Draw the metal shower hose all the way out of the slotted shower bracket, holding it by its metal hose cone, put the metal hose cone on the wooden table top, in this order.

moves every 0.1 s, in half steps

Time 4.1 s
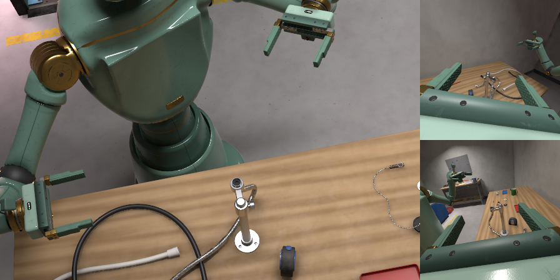C559 R401773380597506524524497403110e337819418 L513764454454509412413514547110e536819542

L500500500500500500496
L489508490503498499500
R499498502 L474520475508498497488
L457534457514496498500
L446546443520494497479
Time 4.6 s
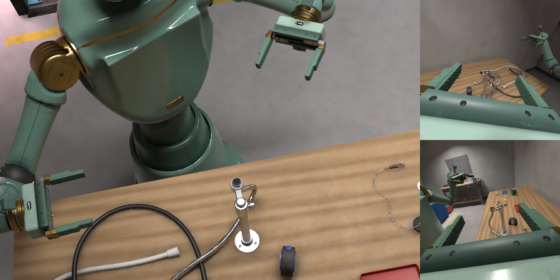C559 R401773380597506524524497403110e337819418 L508768448456514411412512546110e537818540

L440552437521492495500e508488450
L441554436522492496488e504490437
L444556435524492497500e503488429
L446558436525490495490e499486423
L447560434528490494500e492484417
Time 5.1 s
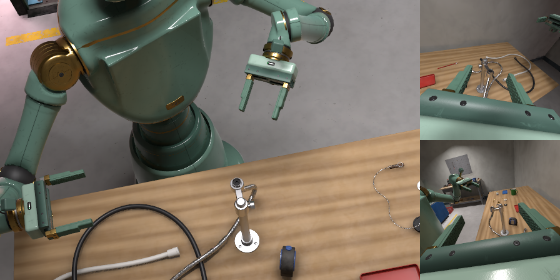C559 R402773380597506524524497403110e337820418 L491785429464537414409506541070e538815523

L449562433530490495488
L454564433531490493500
L458566433532488494492
R500500500 L467560442531488493500
L478548455525490495500e489464443
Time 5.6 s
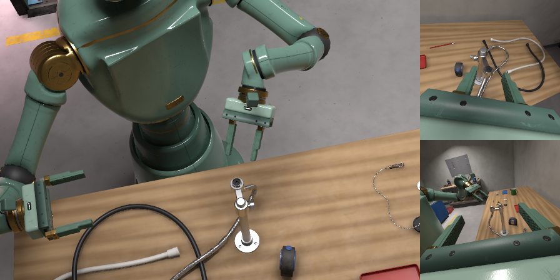C559 R401773379597506524524497403110e337819418 L480802412475561425405501533050e533810501

L487530473517494498500e498468465
hold
L500500500503500499500
hold
L500500500500500500490
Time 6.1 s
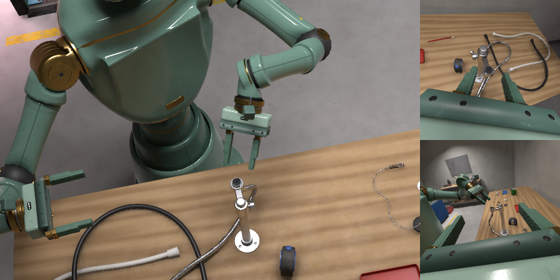C559 R401773380597506524524497403110e337819418 L480804410477566428405500531050e532805496

L497510494
L493526483500500500486e498502499
L492536476e496502495
L492534471e490510493
L492528476
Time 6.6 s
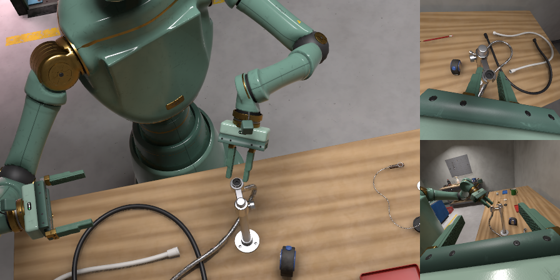C559 R401773380597506524524497403110e337820418 L478811405477566429405500531030e531807495

L495518484
L497508494
L498502499
hold
L500498500500500500470
hold
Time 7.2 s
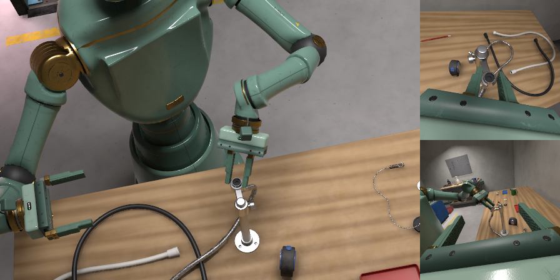C559 R401773380597506524524497403110e337820418 L477814402476566429405500531022e529808494

hold
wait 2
L499494502
L494488503e505488496
L496486503e510480498
L507484499e513480505
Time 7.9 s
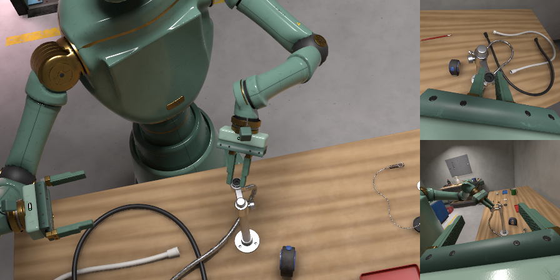C559 R402773379597506524524497403110e337820418 L477814402477567429405500531021e530806494

Le510486503
L496484503
hold
L499482502
L502482501
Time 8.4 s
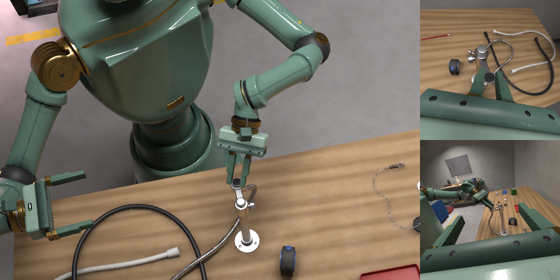C559 R402773379597506524524497403110e337820418 L477814402477567430405499531021e531804494

hold
hold
hold
hold
hold
hold
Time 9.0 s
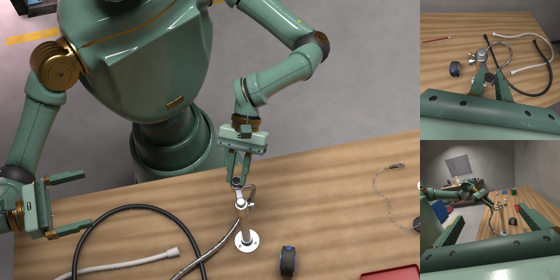C559 R401773379597506524524497403110e337820418 L477812402476566428405500531021e531804494

L503502504
hold
hold
L501498503
L501486503
L501472503
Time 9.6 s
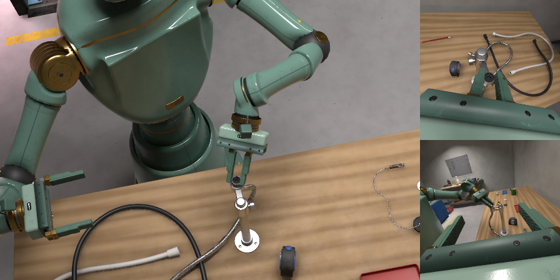C559 R401773379597506524524497403110e337820418 L477811402477566428405500531021e531804494

L500470504
L500474509
L498482521
L495490536
L493498548
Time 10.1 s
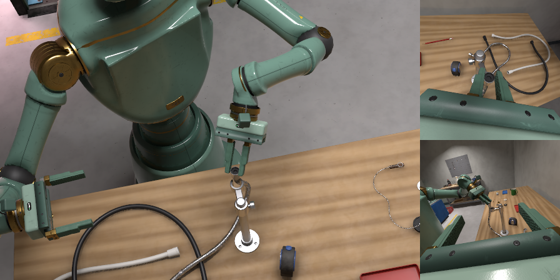C559 R401773379597506524524497403110e337820418 L477805407477566428405500531021e533800494

L491500552
L493500535500500500500
hold
hold
hold
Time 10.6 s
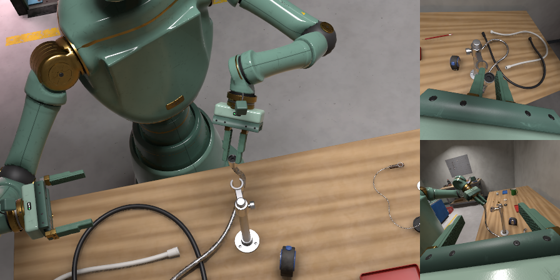C559 R401773379597506524524497403110e337820418 L476806414477566428405500531021e536801498

hold
hold
hold
L498496499
hold
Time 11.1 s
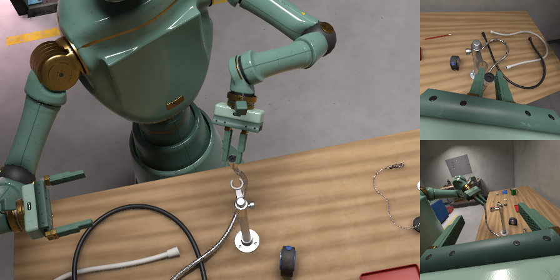C559 R401773379597506524524497403110e337820418 L475805414477566428405500531021e536801498

hold
hold
L515500506503492506500
L528502510510482512500
L538504513514476516500
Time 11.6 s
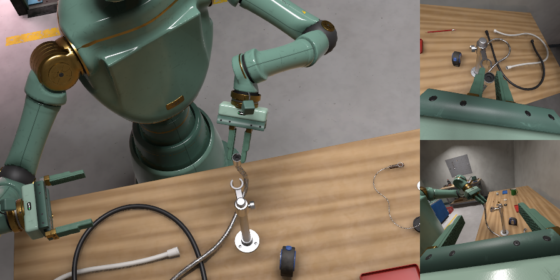C559 R401773380597506524524497403110e337820418 L479806415479568430403493522021e536801499

L542504515517474520500
L546508515517472520500
L546510515517472520500
L546514515517472520500
L546516515518472521500
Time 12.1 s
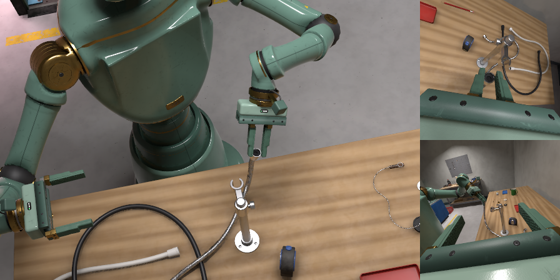C559 R401773380597506524524497403110e337820418 L492809419483575436404473494021e539801504

L547518513518472518500
L547522513518472518500
L545524512517472520500
L544526514517472520500
L544526514517472520500
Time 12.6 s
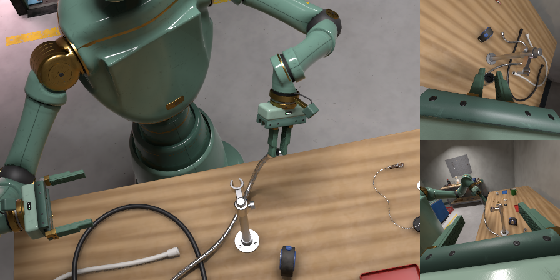C559 R401773379597506524524497403110e337820418 L504815422484581444416459465021e541803510

L544528514519472519500
L544530511518472518500
L544532511517472520500
L541536512517472520500
L541536512517470520500
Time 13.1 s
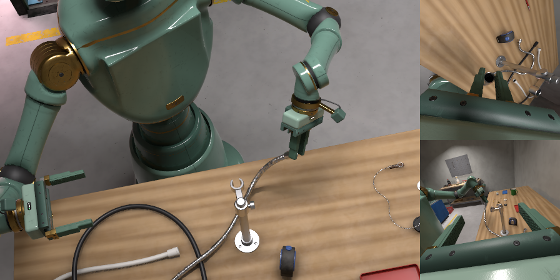C559 R401773380597506524524497403110e337820418 L515823425482586453435454440021e541806514

L539538511517470520500
L536538512517472520500
L535540511518472518500e491518504
L535542511518472518500e490518502
L531544509517472520500
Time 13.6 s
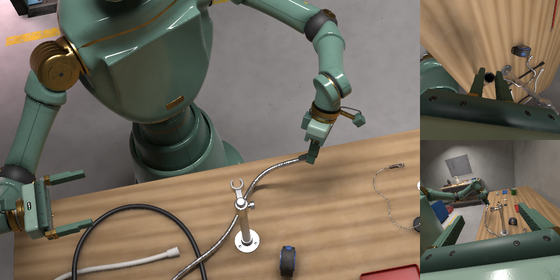C559 R401773380597506524524497403110e337819418 L526836428477590462466456417021e539810516

L531544509517472520500
L528546510517472520500
L525546508517472520500
L523546508517472520500
L522548509517472520500
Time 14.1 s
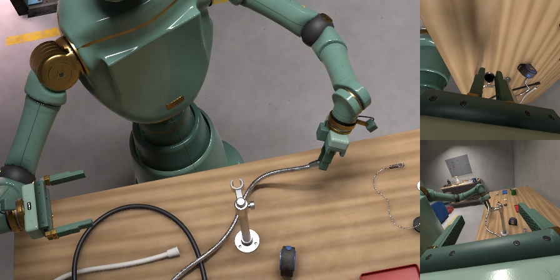C559 R401773379597506524524497403110e337819418 L533849430469590470497467406021e537813516

L520548508517472520500
L517548507518472518500
L515550506518472518500
L511550506517472520500
L508550506517472520500
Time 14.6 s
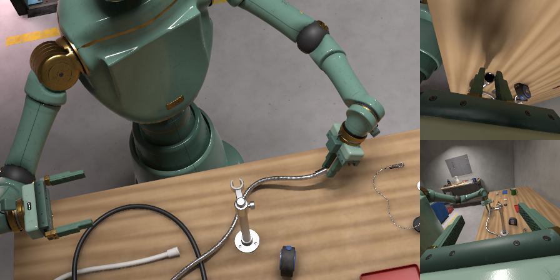C559 R401773379597506524524497403110e337819418 L537862431459588475527485405021e534816513

L506550505517472520500
L504546505516474517500
L501540503513478514500
L501532503507486508500
L499522502
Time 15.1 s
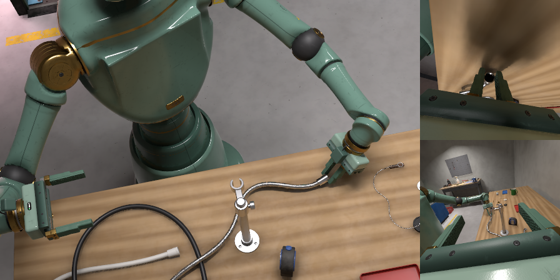C559 R401773379597506524524497403110e337819418 L538873432453585476545500411021e530819509

L499514502
L500508500
hold
hold
L500502500500500500521
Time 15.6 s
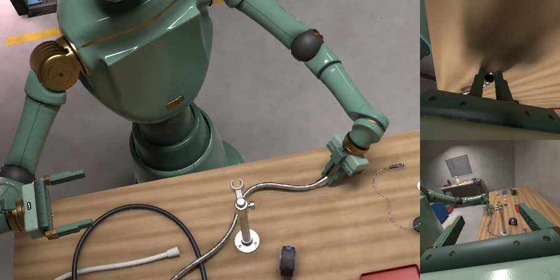C559 R401773380597506524524497403110e337819418 L538875432452585476545500411021e530819508

hold
hold
hold
L499498502501500498508
L506478505
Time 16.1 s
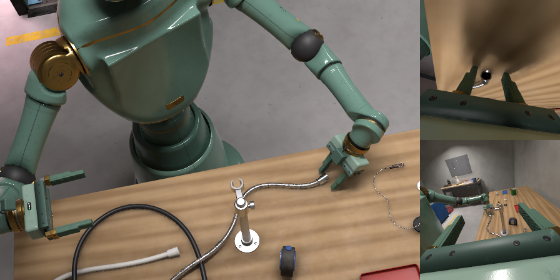C559 R401773379597506524524497403110e337819418 L538875432453585476545500411050e530819508

L515452510500500500510
L525424513e523478516
L528408515
L528410515
L524424515
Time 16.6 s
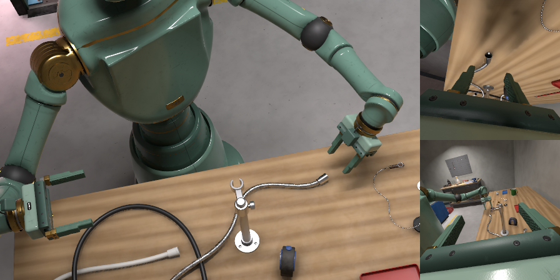C559 R401773380597506524524497403110e337820418 L545854436453585476546500411060e536812512

L513456509
hold
hold
hold
L499498502
hold
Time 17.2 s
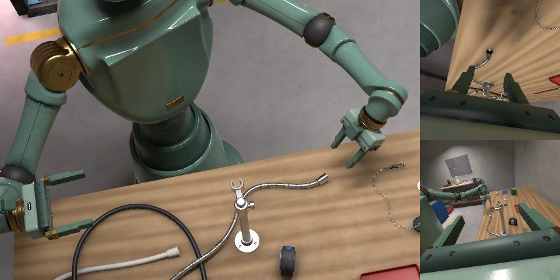C559 R401773380597506524524497403110e337820418 L546850436453585476545500411060e538810513

hold
L500500500
hold
hold
hold
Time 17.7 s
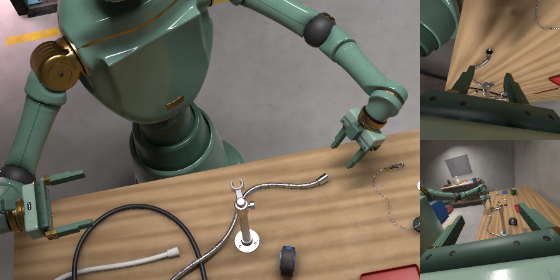C559 R401773380597506524524497403110e337820418 L546850436453585476545500411060e538810513

hold
hold
hold
hold
hold
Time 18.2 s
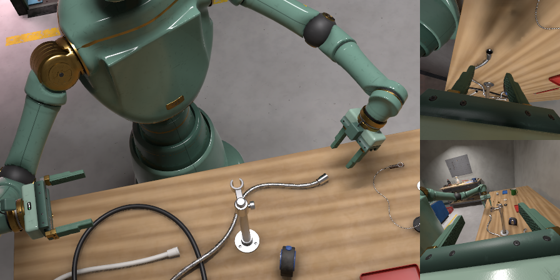C559 R401773380597506524524497403110e337820418 L546850436453585476545500411060e538810513

done
